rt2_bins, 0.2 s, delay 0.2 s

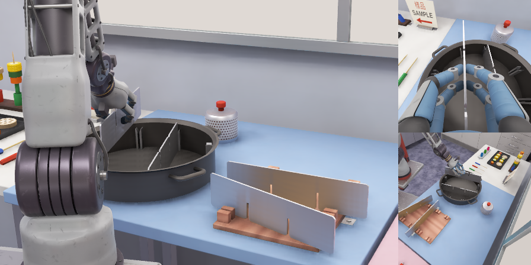R 811 105 162, 75 3 -66, 5 -100 1, 0, tips 18 -6 146, 18 7 146, -18 6 146, -18 -7 145. Base. Camera -631 -463 656, 91 24 -34, 24 -97 -3

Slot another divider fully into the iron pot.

0 128 128 128 128 128 128 255 128 128 128 128 128 128 128 128 128 128 128 128 128 128 128
